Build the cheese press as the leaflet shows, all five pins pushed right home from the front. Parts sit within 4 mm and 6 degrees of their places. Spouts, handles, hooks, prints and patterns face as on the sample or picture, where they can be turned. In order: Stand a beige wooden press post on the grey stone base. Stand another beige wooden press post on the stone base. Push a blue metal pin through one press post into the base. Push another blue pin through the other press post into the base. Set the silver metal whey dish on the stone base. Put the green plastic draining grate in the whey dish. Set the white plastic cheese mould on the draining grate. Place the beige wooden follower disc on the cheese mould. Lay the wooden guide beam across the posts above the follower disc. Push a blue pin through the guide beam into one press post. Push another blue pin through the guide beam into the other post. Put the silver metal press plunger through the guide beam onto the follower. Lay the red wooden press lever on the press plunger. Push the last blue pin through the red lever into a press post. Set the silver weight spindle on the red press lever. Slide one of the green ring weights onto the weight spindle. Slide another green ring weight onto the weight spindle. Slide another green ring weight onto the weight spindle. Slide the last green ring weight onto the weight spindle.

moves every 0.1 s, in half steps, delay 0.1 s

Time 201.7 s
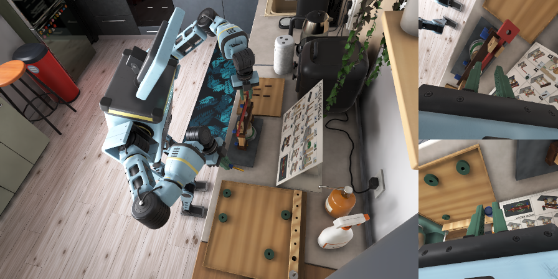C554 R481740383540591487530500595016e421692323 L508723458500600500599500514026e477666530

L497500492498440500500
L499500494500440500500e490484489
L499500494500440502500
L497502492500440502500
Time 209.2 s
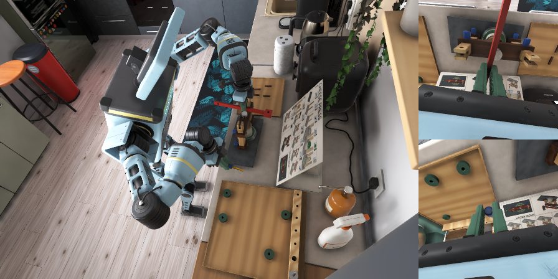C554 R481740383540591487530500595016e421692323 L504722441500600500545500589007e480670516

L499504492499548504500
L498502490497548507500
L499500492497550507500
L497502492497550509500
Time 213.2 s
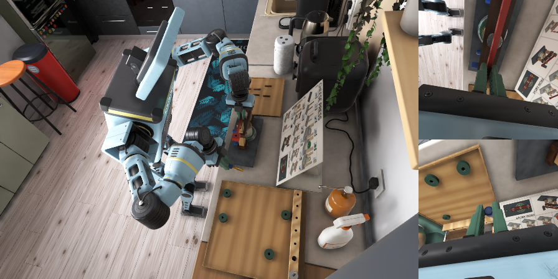C554 R481740383540591487530500595016e421692323 L500730436499600500595501470007e484682512

L500516500
L500512500
L500504500
hold
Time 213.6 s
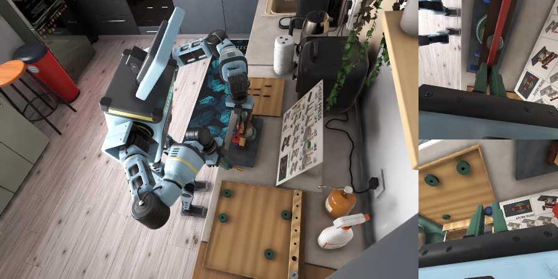C554 R481740383540591487530500595016e421692323 L500733436500600500595500470007e485683513

hold
L500500500500500500517
hold
hold
hold
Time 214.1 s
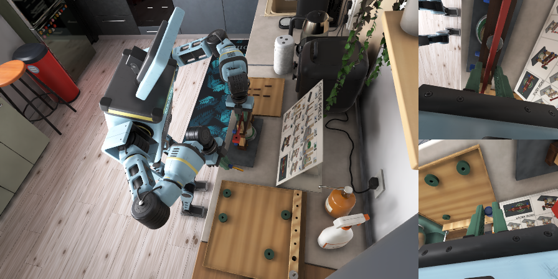C554 R481740383540591487530500595016e421692323 L500733436500600500595500470024e485683513

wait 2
R494492513499500496500 L500484500
R489484530499500492500 L500466500500502500500
R483468558496500488500 L501448504500508500500
R481456582496500487500 L504442510500514500476e490470502
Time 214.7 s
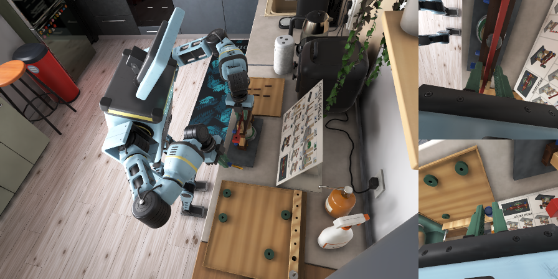C554 R479738386543589487530500595016e423691324 L500730436500600500595500470024e484682513

R484452600493500485500e581434572 L505458515500524500500
R487460606493500485500e584428589 L508482521500532500500
R483474606496500487500 L508492523500536500500
R481490605498500488500 L508496523500536500500
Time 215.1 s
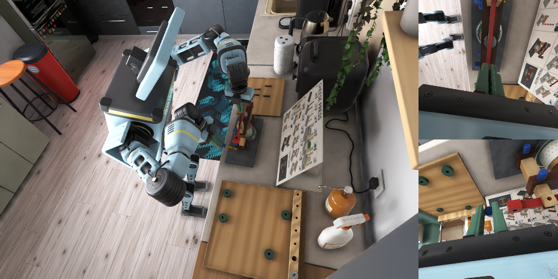C554 R476729406552584483531501595016e439678338 L501721439500600500589500454000e483678514

R495498604498498490500 L506494521500538500500
R512506608499498494500e563476619 L506496521500538500500
R522512608499500496500e552484619 L508494523500536500500
R526512607499498496500 L508494523500536500500
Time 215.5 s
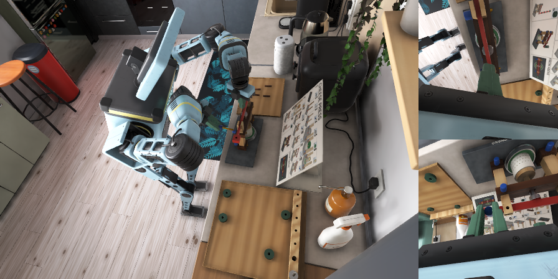C554 R474728426558580482530500595016e454670363 L502720443500600500575500434000e484679519

R528512607499498496500 L506498521500536500500
R528512607499498496500 L506496521500538498500
R528512605499498496500 L508496523500538498500
R529512603499498496500 L508498523500536500500e501500516
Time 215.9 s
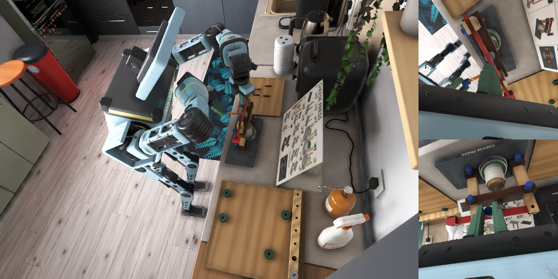C554 R480731452560578481530500595016e462670388 L504719449500600500551500414000e484681523

R531514588 L506502521500536500500
R532514572 L506502521500536500500
R529512554 L508504521500536500500
R522508537e503518532 L508506521500536500500
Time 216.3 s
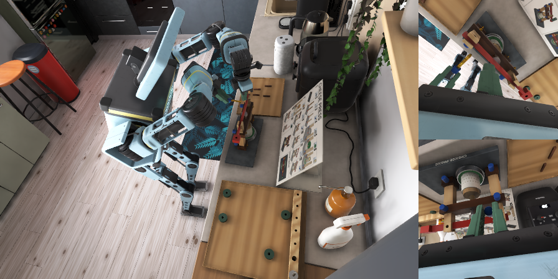C554 R486734471561577481530501596016e464674407 L505719454500600499525499403000e485682527

R511504518e505518517 L506508521502538500500
R503502506500500498500e503508504 L506506521502538500500
L508508521500536500500
L508506521500536500500
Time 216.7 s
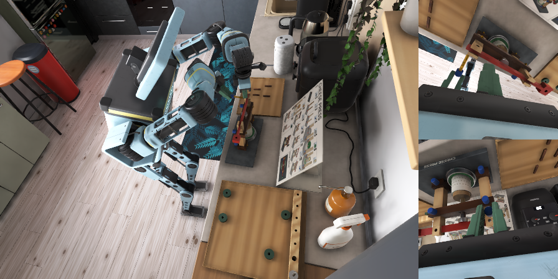C554 R489735477561577481529500596016e465677412 L507720458500600500497500400000e485684531

L506506523500538500500
L506508521500538500500e497502521
L508510521500536500500e497504521
L507510519500532500500
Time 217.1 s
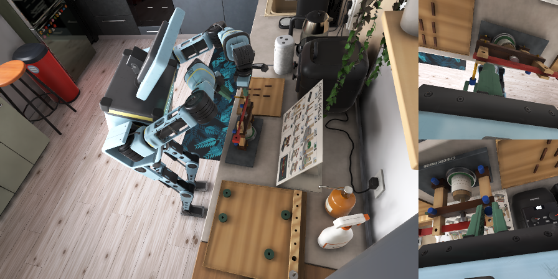C554 R489735477561577481529500596016e464677412 L508722463500600500469500405000e485686535

L504518513500522500500
L501524506500510500500
L500516502
L500506500
